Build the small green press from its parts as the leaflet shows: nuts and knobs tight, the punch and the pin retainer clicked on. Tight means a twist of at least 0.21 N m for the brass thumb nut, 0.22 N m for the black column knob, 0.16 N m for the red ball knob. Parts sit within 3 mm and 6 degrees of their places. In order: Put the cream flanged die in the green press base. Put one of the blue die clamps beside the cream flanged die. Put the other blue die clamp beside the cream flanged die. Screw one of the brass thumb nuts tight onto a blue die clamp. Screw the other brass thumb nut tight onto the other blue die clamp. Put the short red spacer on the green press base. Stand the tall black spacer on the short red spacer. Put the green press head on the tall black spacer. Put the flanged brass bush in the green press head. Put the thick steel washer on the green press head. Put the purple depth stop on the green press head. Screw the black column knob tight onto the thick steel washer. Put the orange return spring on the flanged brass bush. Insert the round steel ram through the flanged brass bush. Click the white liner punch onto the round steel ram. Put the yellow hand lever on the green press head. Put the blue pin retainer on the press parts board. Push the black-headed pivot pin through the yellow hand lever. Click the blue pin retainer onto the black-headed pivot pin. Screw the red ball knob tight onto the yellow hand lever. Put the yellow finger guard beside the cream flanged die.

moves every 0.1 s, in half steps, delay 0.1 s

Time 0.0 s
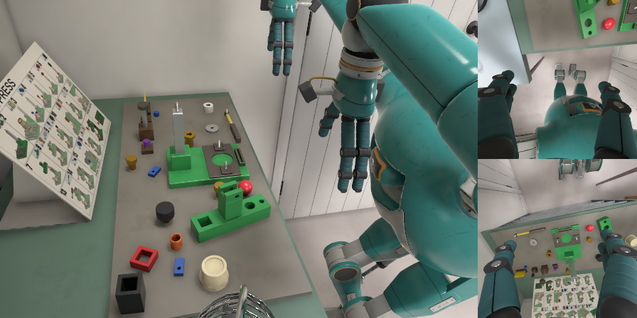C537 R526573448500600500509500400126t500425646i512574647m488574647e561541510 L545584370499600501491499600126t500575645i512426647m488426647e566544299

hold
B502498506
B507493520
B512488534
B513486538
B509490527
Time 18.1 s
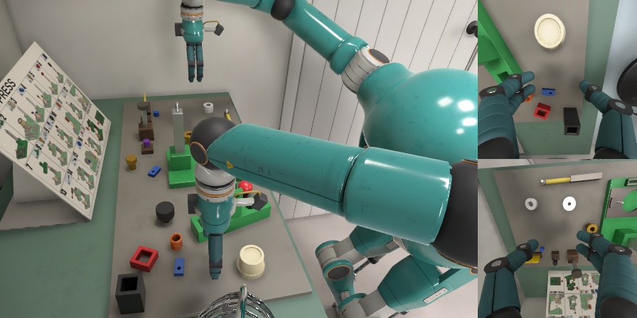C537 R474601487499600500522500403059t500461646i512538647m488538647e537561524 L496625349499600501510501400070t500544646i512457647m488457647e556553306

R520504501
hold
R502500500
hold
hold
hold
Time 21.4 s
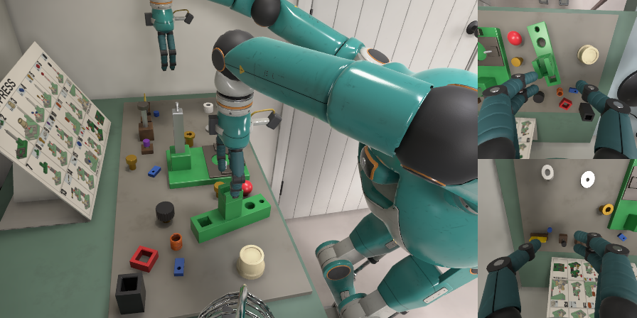C537 R452597494500600498533498406051t500465646i512534646m488534646e522561505 L502605378500600499521499402059t500538645i512462647m488462647e552543322

R500498500 L505492518
hold
L500498500
hold
hold
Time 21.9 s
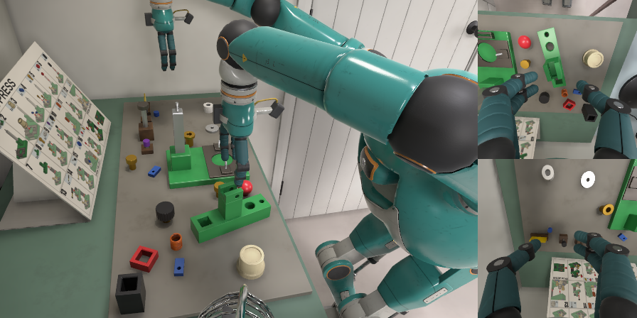C537 R452597494500600499533499406051t500465646i512534647m488534647e522561505 L503603382500600499522499403060t500539645i512462647m488462647e552542324

hold
L505512484500506500500t500506500i500495500m500495500
L512524465500514500500
L523542441500526498500
L532554420500536500500e530526426
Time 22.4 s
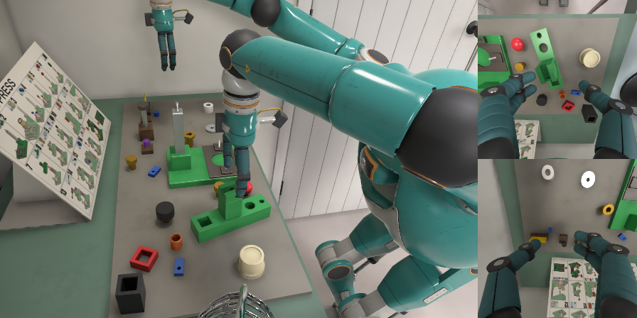C537 R452597494500600499533499406051t500465646i512534647m488534647e522561505 L505606377500600499515499401068t500543645i512458647m488458647e553543320

L535560412500538500500e538530420
L535560416500536500500i500499500m500499500e540532426
L525554439500528500500
L514546465500516498500
L505532488
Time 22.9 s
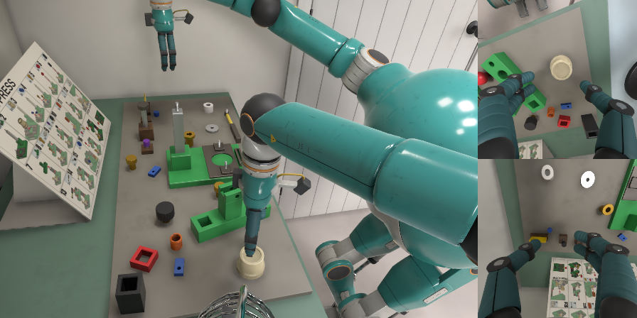C537 R452597494500600499533499406051t500465646i512534647m488534647e522561505 L513621357500600499485499401070t500545645i512457647m488457647e562551302

L502522496498502500500
L500510500
L500504500500500500500
hold
hold
hold
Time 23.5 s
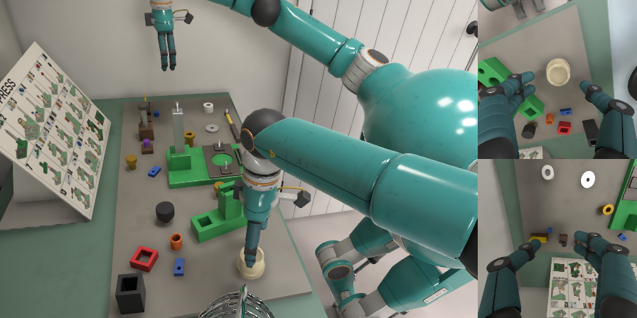C537 R452597494500600499533499406051t500465646i512534647m488534647e522561505 L514625356500600499483499401070t500545645i512457647m488457647e562554300

L500516500t500499500i500501500m500501500
L500534500500498500500t500491500i500507500m500507500
L500546498t500497500i500503500m500503500
L500544500t500491500i500507500m500507500e490512503
L500536500t500501500i500501500m500501500
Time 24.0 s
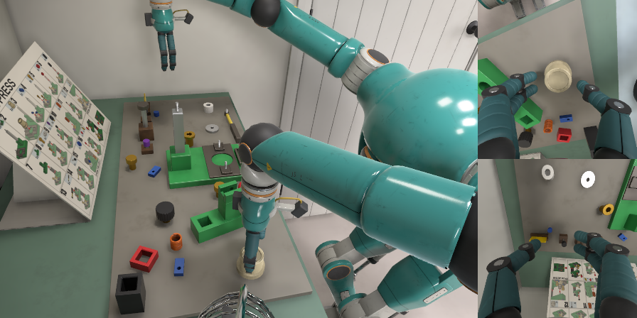C537 R452597494500600499533499406051t500465646i512534647m488534647e522561505 L513633356500600499484499401062t500540646i512461647m488461647e560556300

L500522500t500501500
L500510500t500502500
hold
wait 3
Lt500495500i500505500m500505500
hold
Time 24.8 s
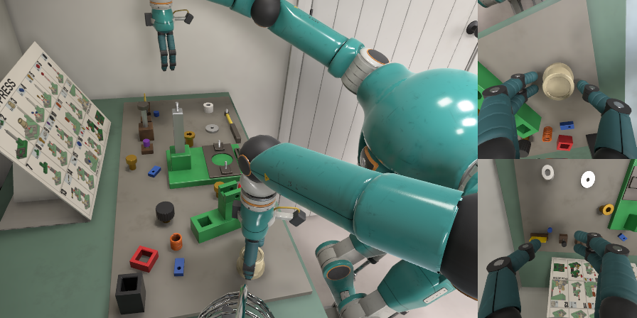C537 R452597494500600499533499406051t500465646i512534647m488534647e522561505 L513637356500600499484499401060t500539646i512462647m488462647e559558300

Lt500495500i500505500m500505500
Lt500495500i500505500m500505500
Lt500495500i500505500m500505500
Lt500495500i500505500m500505500
Lt500499500i500505500m500505500
